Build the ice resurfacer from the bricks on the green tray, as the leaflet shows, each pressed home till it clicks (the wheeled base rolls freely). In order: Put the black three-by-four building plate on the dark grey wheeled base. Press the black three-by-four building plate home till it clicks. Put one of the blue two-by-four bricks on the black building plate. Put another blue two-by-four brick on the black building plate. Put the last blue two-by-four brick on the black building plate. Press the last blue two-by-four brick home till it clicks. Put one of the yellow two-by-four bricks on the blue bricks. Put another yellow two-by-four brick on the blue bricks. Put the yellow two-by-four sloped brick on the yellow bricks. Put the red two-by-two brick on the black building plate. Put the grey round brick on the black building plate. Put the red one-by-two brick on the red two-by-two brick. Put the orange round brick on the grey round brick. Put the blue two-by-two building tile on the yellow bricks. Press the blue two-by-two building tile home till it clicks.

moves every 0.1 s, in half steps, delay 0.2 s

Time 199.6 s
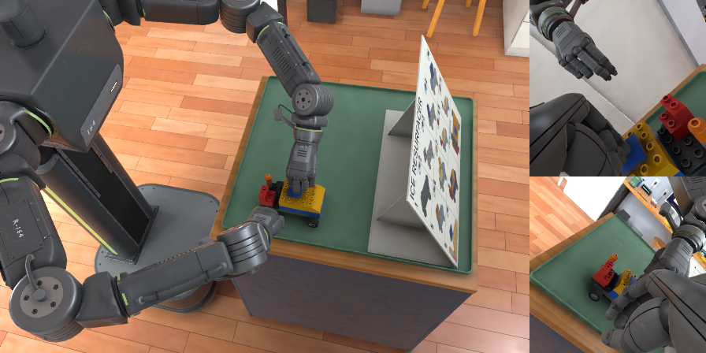C558 R475707346501600501527499596008t512529604i520550605m505549605r492533555l482533550e402653298 L493715378495598481526519595000t518463567i515461604m505463563r491466555l481468550e465660468

L500516503
L500516503
Li500498501
hold
hold
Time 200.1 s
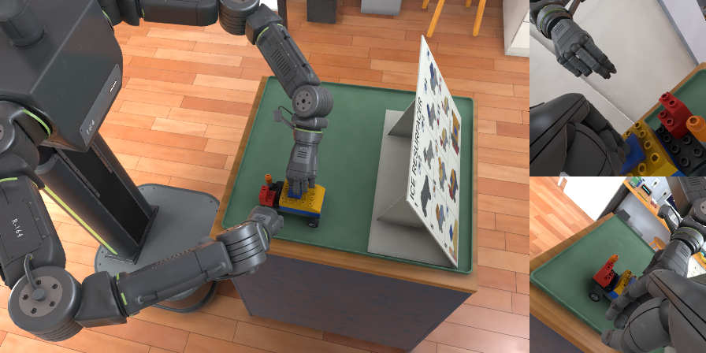C558 R474707346501600501527499596008t512529604i520550605m505549605r492533555l482533550e402653298 L493715378495598481526520595000t518463567i515460604m505463563r491466555l481468550e465660468

Li499498500
hold
Li499500500
Rt500499500m500501500 Li499495502
R492488499t500493500i500506500m500507500 L498510504i499496501
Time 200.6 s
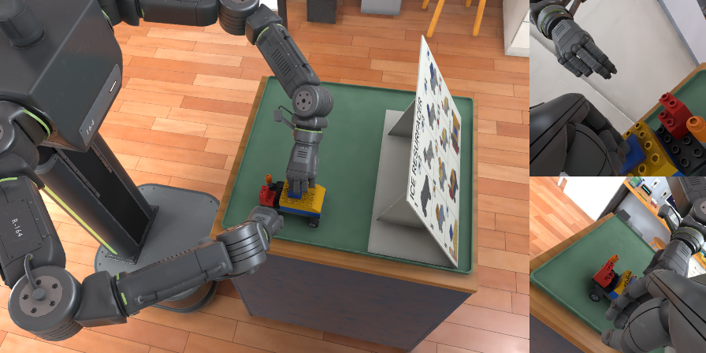C558 R474707346501600501527499596008t512529604i520550605m505549605r492533555l482533550e402653298 L493715378495598481526520595000t517463567i514460604m505463563r491466555l481468550e465661468

R478470495t500488500i500512500m500512500 L497498502500500500500i500499500e501494502
R454452488t500484500i500516500m500516500 L496492501e503490500
R431436480t500483500i500517500m500517500 L497486500e501488502
R417432479498500501500t500482500i500517500m500518500 L497468502e504478502
R415432480t500482500i500517500m500518500 L495448504503500498500i500503499
